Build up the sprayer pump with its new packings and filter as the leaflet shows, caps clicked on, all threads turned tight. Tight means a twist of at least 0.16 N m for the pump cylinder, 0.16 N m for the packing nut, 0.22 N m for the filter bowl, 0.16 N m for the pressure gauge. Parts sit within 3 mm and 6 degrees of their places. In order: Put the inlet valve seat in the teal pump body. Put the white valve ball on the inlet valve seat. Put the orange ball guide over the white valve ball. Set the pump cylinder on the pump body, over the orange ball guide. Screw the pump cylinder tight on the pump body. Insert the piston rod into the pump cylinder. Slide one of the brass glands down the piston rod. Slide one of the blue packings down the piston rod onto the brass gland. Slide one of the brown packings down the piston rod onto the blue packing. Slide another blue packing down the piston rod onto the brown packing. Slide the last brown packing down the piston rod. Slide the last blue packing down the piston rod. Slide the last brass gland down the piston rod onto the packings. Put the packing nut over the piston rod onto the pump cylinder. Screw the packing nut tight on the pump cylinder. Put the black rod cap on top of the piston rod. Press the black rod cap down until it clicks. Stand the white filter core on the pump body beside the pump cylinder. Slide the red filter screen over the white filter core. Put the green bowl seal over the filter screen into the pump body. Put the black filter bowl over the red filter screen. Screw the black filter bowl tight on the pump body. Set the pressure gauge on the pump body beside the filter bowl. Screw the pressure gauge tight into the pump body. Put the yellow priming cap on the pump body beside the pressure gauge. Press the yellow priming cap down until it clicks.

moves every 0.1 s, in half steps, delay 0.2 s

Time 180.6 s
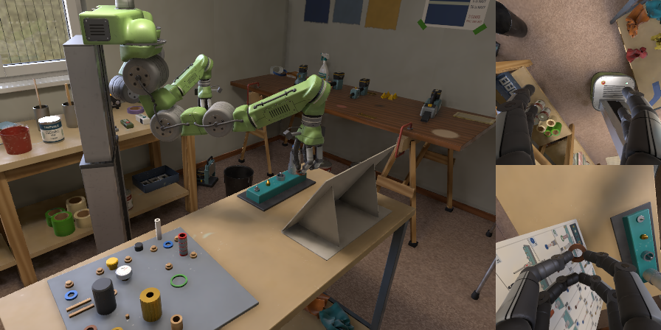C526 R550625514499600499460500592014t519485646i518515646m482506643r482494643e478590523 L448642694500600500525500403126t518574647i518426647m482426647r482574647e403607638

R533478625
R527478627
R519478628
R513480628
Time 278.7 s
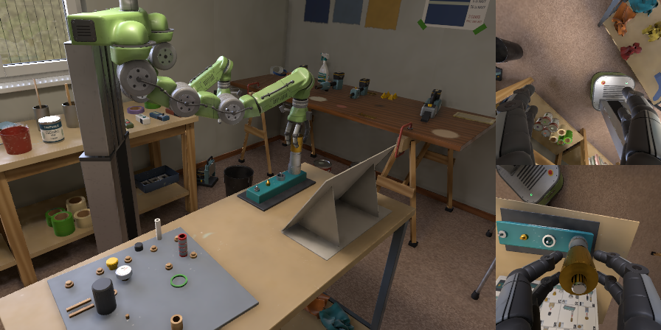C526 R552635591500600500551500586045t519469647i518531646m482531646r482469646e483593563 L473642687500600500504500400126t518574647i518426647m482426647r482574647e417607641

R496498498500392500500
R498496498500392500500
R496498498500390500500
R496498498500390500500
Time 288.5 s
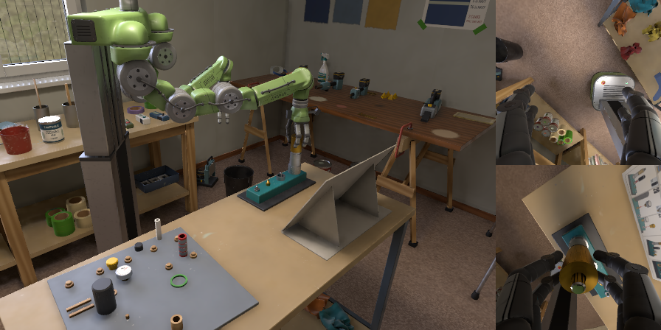C526 R552635591500600500528500404045t519470647i518531647m482531647r482469647e481583563 L473642687500600500504500400126t518574647i518426647m482426647r482574647e417607641

R496498498500500498500
hold
hold
Rt500505500i500496500m500496500r500505500
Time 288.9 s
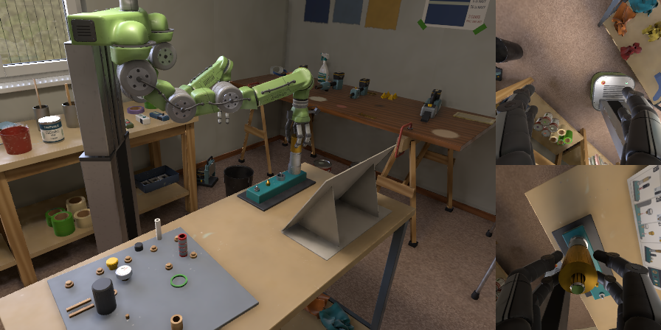C526 R552635591500600500537500407045t519470647i518531647m482531647r482469647e481583562 L473642687500600500504500400126t518574647i518426647m482426647r482574647e417607641

Rt500511500i500490500m500490500r500510500
Rt500503499i500497499m500497499r500503499
Rt500506498i500490498m500490498r500509498
R498498498t500508497i500488497m500489497r500511497
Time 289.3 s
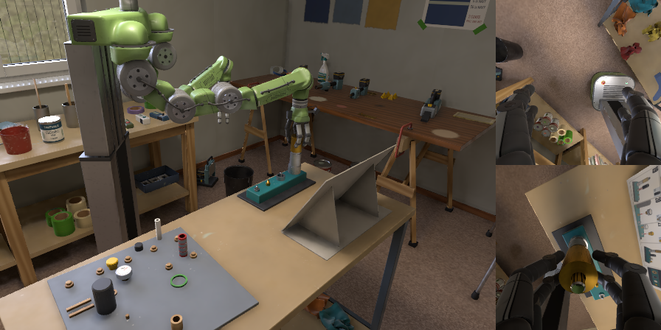C526 R552635591500600500537499407037t519474647i518527647m482527647r482473647e481583562 L473642687500600500504500400126t518574647i518426647m482426647r482574647e417607641

hold
R496498498500512500500
R498498498500540500500i500490497
R498498498500570500500
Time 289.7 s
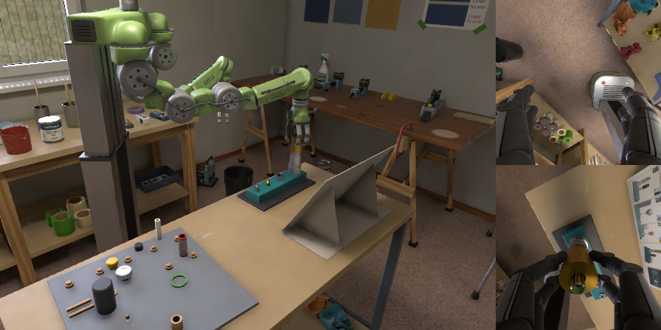C526 R552635591500600500537499407031t519477646i518523646m482522646r482477646e481583562 L473642687500600500504500400126t518574647i518426647m482426647r482574647e417607641

R496498498500592500500
R498498498500604500500t499508498i500489497m500490497r500510497
R498498498500610500500t499509497i500488496m500488496r500512496
R496498498500610498500t499510497i500486496m500486496r500514496
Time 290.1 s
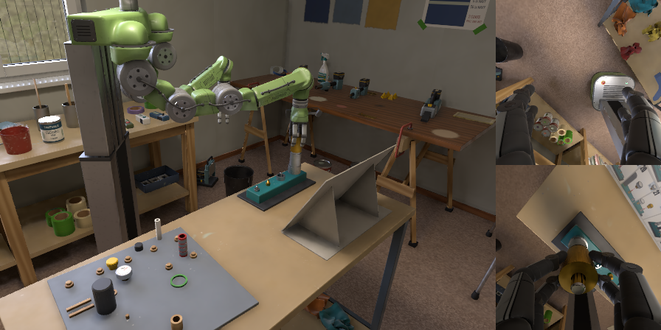C526 R552635591500600499503499400030t519477646i518523646m482522646r482477646e481585563 L473642687500600500504500400126t518574647i518426647m482426647r482574647e417607641

R496498498500610498500t500511497i500485495m500486495r500514495
R496498496500610500500
R496498496500612500500
R496498496500612500500
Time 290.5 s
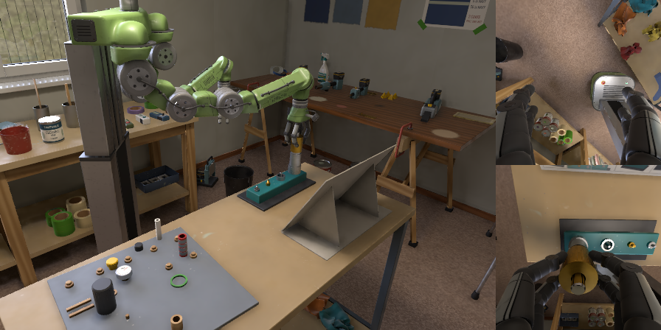C526 R552635591500600500424500435030t519477646i518523646m482522646r482478646e482588563 L473642687500600500504500400126t518574647i518426647m482426647r482574647e417607641

R496498496500610500500
R496498496500610500500
R496498496500610500500
R496498496500610500500
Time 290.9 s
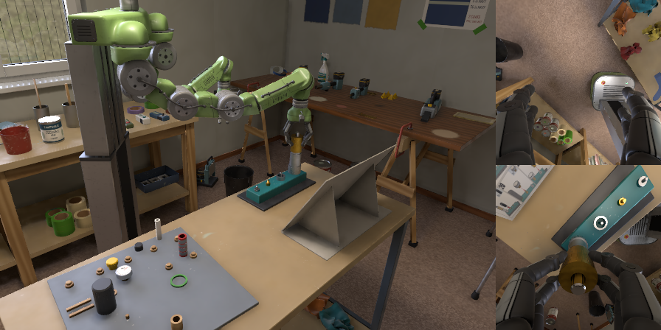C526 R552636591500600500400500509030t519477646i518523646m482522646r482478646e482590563 L473642687500600500504500400126t518574647i518426647m482426647r482574647e417607641

R496498496500610500500
R494498496500610500500
R494498497500610500500
R494498497500610500500
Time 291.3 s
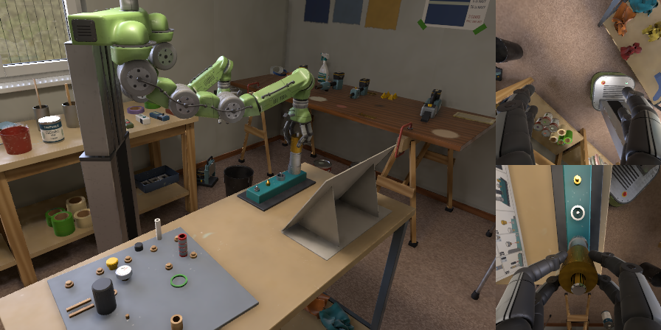C526 R553636591500600500430500571029t519477646i518523646m482522646r482478646e483592563 L473642687500600500504500400126t518574647i518426647m482426647r482574647e417607640

R494498497500612500500
R494498497502612500500
R494498497500610500500
R494498497500610500500
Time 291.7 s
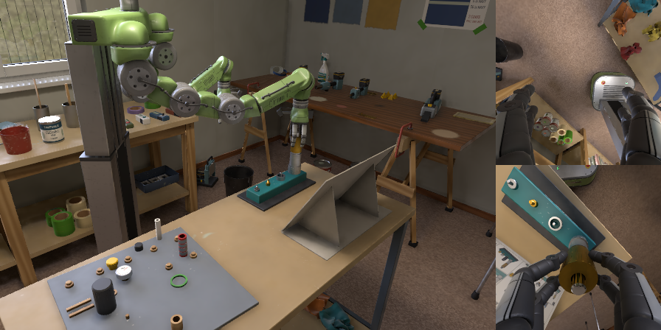C526 R553636591500600500512500599029t519477646i518523646m482522646r482478646e483593563 L473642687500600500504500400126t518574647i518426647m482426647r482574647e417607640

R494498497500610500500
R494496497500610500500
R496498498500610500500
R496498500500604498500
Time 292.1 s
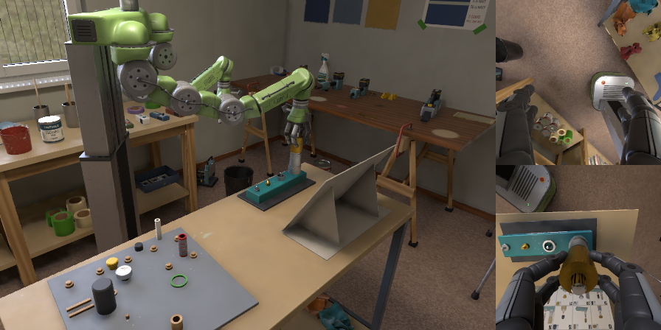C526 R553636591500600500574500568029t519478646i518523646m482522646r482478646e483594563 L473642687500600500504500400126t518574647i518426647m482426647r482574647e417607640

R496496498500592498500
R496496498500570500500
R496498498500538500500
Rt500507498i500490497m500490498r500509498
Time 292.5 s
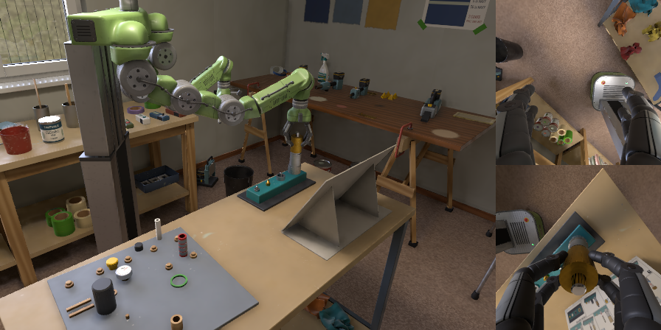C526 R552636591500600500600500498029t519478646i518523646m482522646r482478646e483595563 L473642687500600500504500400126t518574647i518426647m482426647r482574647e417607641

Rm500491498
hold
Rt500504499i500494499m500494499r500505499
Rt500501500i500499500m500499500r500501500
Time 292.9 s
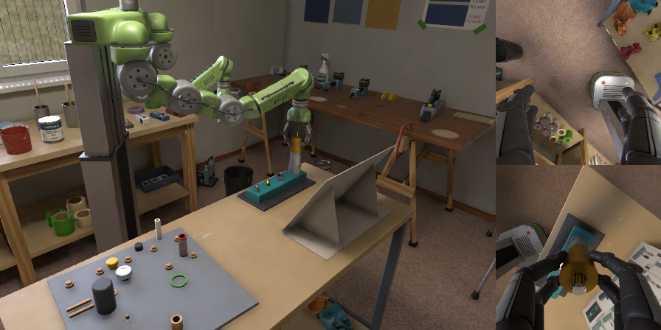C526 R552636591500600500596500474030t519477646i518523646m482523646r482478646e483595563 L473642687500600500504500400126t518574647i518426647m482426647r482574647e417607641

R496498498500498500500t500499500i500501500m500501500r500499500
Rt500499500i500501500m500501500r500499500
R498498498500486500500t500498500i500501500m500502500r500498500
R498498498500458500500t500497500i500502500m500502500r500497500
R496498498500430500500t500494500i500505500m500506500r500494500
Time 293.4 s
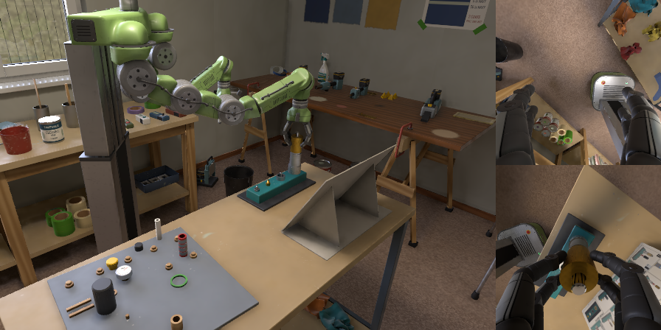C526 R552636591500600500597500475033t519476647i518525646m482524646r482476646e483594563 L473642687500600500504500400126t518574647i518426647m482426647r482574647e417607641

R496498498500408500500i500505500m500505500r500494500
R496498498500396500500t499497500i500503500r500496500
R496498498500392500500
R496498496500390500500
